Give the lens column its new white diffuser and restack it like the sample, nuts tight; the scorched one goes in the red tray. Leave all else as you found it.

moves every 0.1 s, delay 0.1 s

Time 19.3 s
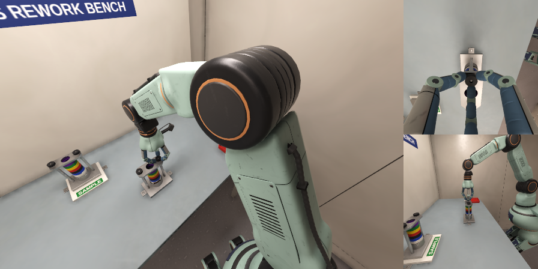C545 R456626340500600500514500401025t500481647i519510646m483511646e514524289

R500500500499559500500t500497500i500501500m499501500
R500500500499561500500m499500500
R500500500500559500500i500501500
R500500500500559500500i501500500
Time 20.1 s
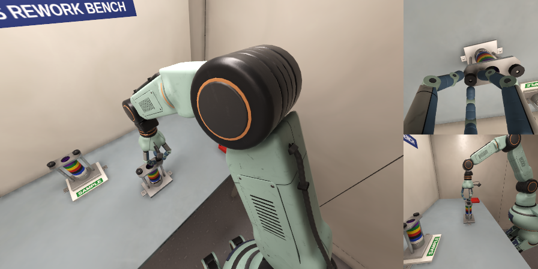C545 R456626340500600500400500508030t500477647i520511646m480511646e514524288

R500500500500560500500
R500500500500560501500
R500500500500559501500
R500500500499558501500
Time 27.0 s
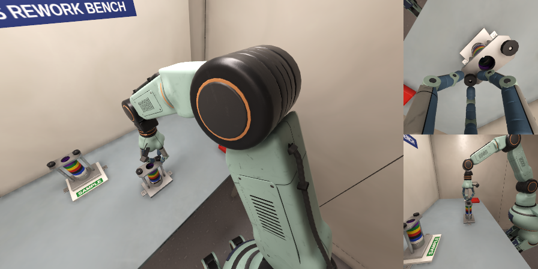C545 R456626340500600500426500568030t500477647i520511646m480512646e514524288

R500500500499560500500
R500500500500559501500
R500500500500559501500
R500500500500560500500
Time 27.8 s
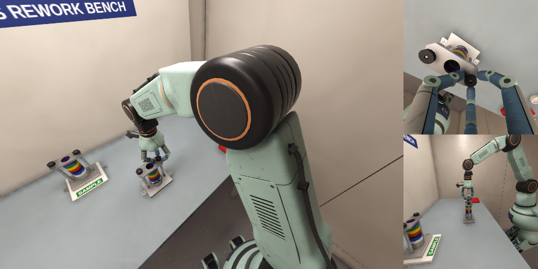C545 R456626340500600500583500556030t500477647i520511646m480512646e514524288

R500500500499559500500
R500500500500560500500
R500500500500555500500
R500500500500535501500
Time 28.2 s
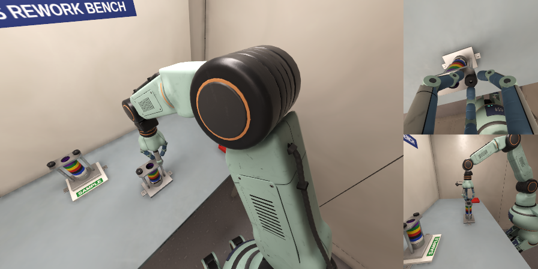C545 R456626340500600500596500471030t500477647i520511646m480512646e514524288

R500500500500513500500
R500500500500502500500
hold
hold
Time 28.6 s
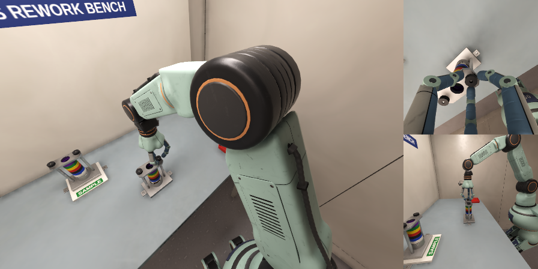C545 R456626340500600500588500452030t500477647i520511646m480512646e514524288

Rt500505500i496498500m504497500
R500500500500499500500
R500500500500498500500t500505500i496498500
R500500500500494500500t500505500i496497500m501500500
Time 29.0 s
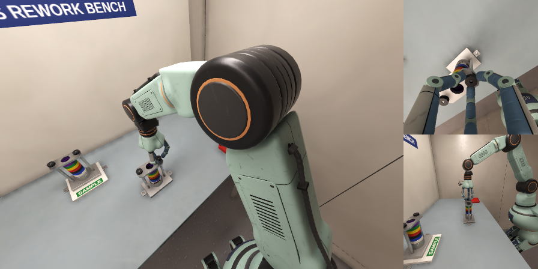C545 R456626340500600500589500454023t500482647i517510647m483510647e514524288

R500501500500474500500t500502499i497498499m503498499
R500501500500452499500t500506496i491495495m510495495
R500500499501443499500t500510494i486492492m515492492
R500500500501441500500t500513494i485491491m518491491
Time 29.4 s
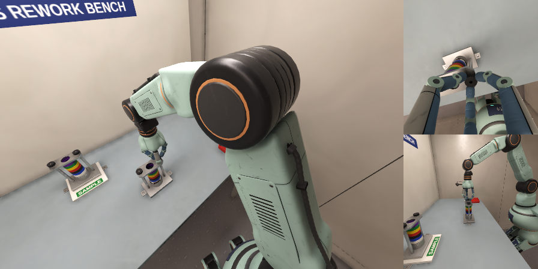C545 R456626340500600500599500511020t500483646i515509646m483509646e514524288

R501500500500440500500m517492491
R501499500500441500500
R500500500500441500500m516492492
R500500500500440499500
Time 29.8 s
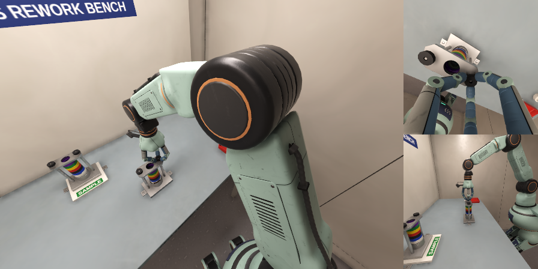C545 R456626340500600500563500578019t500483646i515509646m484509646e514524288

R500499501501440499500
R500500501500441500500
R500500501500441500500
R500500501500440500500
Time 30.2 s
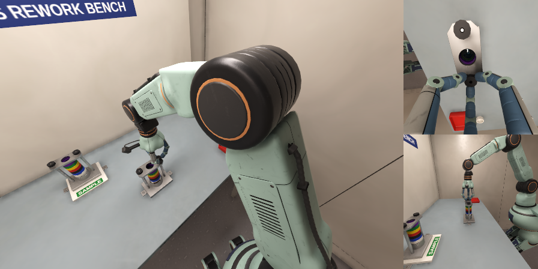C545 R456626340500600500468500595019t500483646i515509646m484508646e514524289

R500499501501440500500
R500499501501441500500
R499500501501441499500
R499500501500440499500
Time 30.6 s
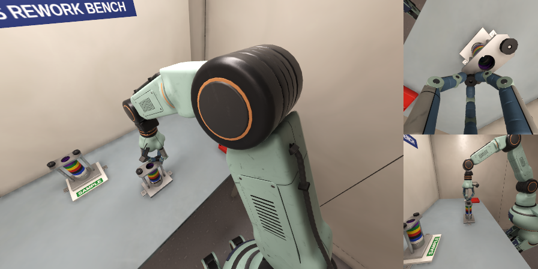C545 R456626340500600500406500534019t500483646i516508646m485508646e514524288

R499500500500440500500
R500500500500440500500
R500499500501440500500
R499500500501440500500
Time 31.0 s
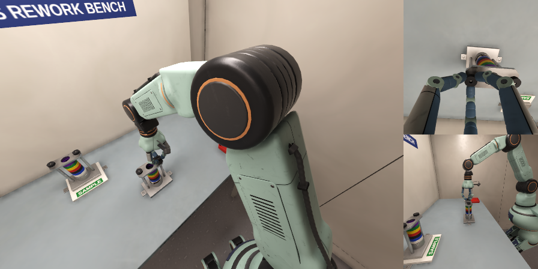C545 R456626340500600500415500447019t500483646i515509646m485509646e514524288

R499500500500441500500
R499500500500441499500
R499500500501440499500
R500500500501440500500
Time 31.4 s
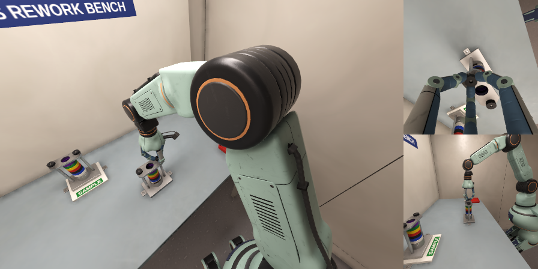C545 R456626340500600500477500403019t500483646i516509646m485509646e514524288

R500500500500440500500
R500500500500444500500
R500500500500465500500
hold
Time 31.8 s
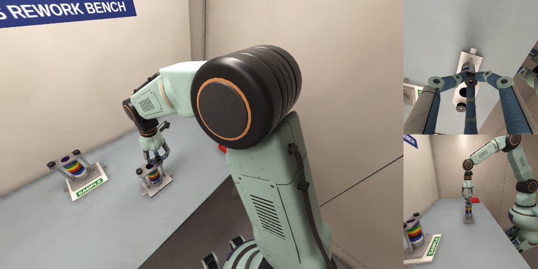C545 R456626340500600500556500417019t500483646i516509646m485509646e514524288

R500500500500498500500
hold
hold
R500500500500501500500t500509496i488493494m511493494
R500500500500506500500t500503498i496498498m504498498
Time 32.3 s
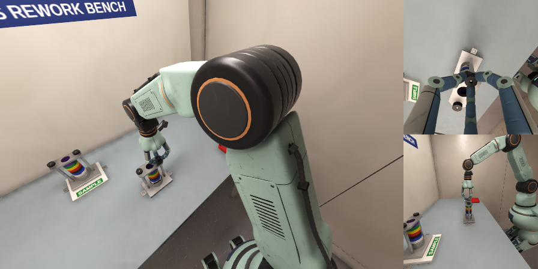C545 R456626340500600500560500420019t500483646i516509646m485509646e514524288

R500500500500527500500t500499500i501501500m499501500
R500500500500548500500t500497500i502502500m497501500
R500500500500558500500t500496500i503502500m497501500
R500500500500560500500
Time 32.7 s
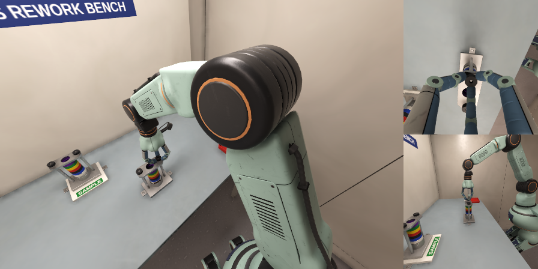C545 R456626340500600500526500403023t500481646i518509646m483511646e514524288

R500500500499559501500i501501500
R500500500499560501500t500499500m499500500
R500500500500560500500t500499500
R500500500500559500500m499500500
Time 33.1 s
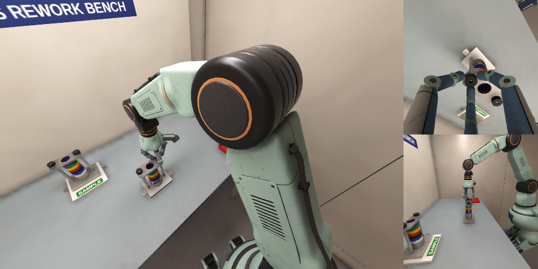C545 R456626340500600500431500427028t500478646i519511646m481511646e514524288

R500500500499559500500i501501500m499501500
R500500500499559501500
R500500500500559501500
R500500500500559500500
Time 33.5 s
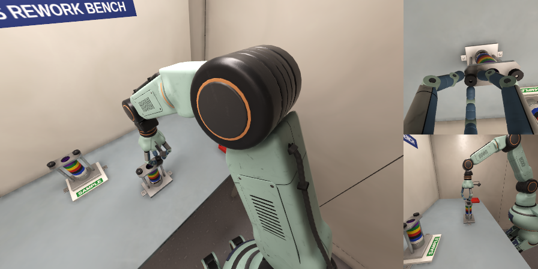C545 R456626340500600500400500507030t500477646i520512646m480512646e514524288

R500500500499560500500
R500500500499560500500
R500500500500560501500
R500500500500559501500
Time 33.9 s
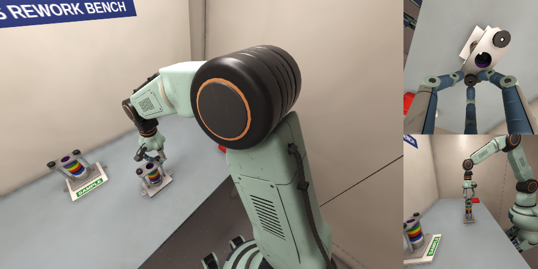C545 R456626340500600500435500576030t500477646i520512646m480512646e514524288

R500500500500559500500
R500500500499559500500
R500500500499560501500
R500500500500560501500
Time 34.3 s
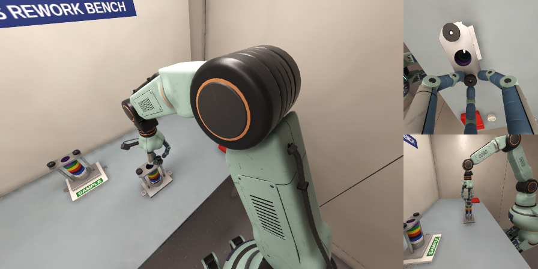C545 R456626340500600500519500598030t500477646i520512646m480512646e514524288

R500500500500559500500
R500500500500560500500
R500500500500560500500
R500500500500560500500
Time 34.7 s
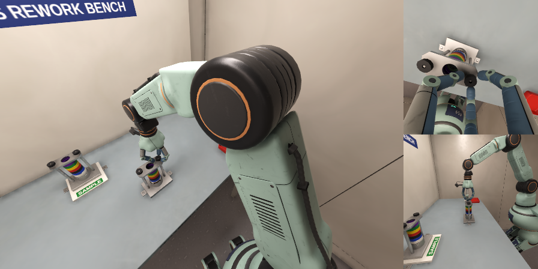C545 R456626340500600500593500536030t500477646i520512646m480512646e514524288

R500500500500559501500
R500500500500555501500
R500500500500535500500
R500500500
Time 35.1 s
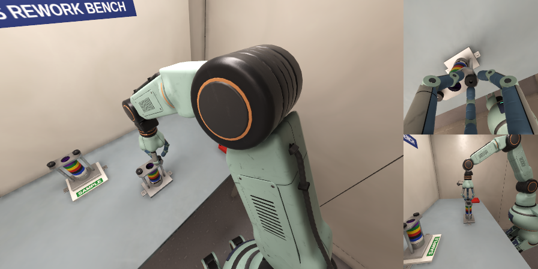C545 R456626340500600500593500462030t500477646i520512646m480512646e514524288

R500500500500502500500
hold
Rt500504500i496498500m504498500
R500500500500499500500
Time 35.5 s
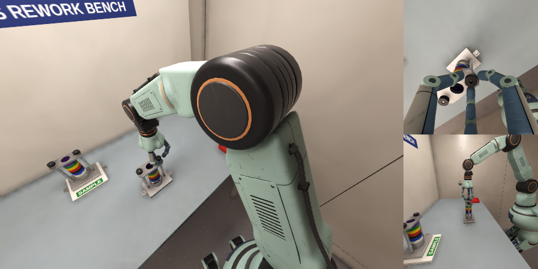C545 R456626340500600500588500452030t500478646i520512646m480512646e514524288

Rt500504500i496498500m504498500
R500500500500498500500t500504500i496498500m504497500
R500500500500494500500t500499500i496498500m499500500
R500500500500474500500t500503498i495497497m506497497
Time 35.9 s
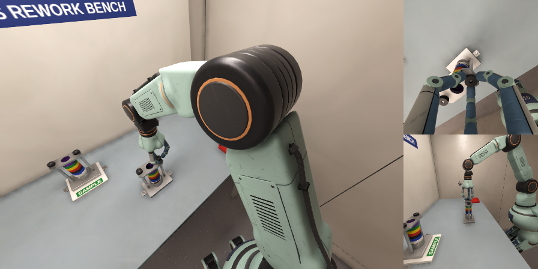C545 R456626340500600500589500455022t500482647i516510647m483510647e514524288

R500501500500452500500t500509496i489493494m512493494
R500500500500443500500t500512495i487491492m516492492
R500500500500441499500t500512495i487490492m516492492
R500500500501440499500
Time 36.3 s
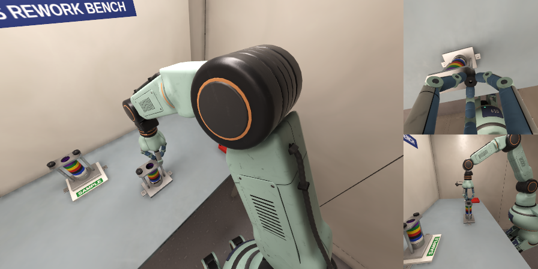C545 R456626340500600500599500511019t500482646i514510646m484508646e514524288

R500500500500440500500
R500500500500441500500i488489492
R500500500500440500500
R500500500501440500500
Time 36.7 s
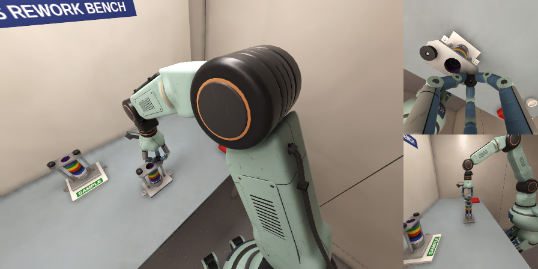C545 R456626340500600500553500585019t500483646i514509646m484508646e514524288

R500500501501441500500
R500499500500441499500m516494492
R500500500500440499500
R500500500500440500500
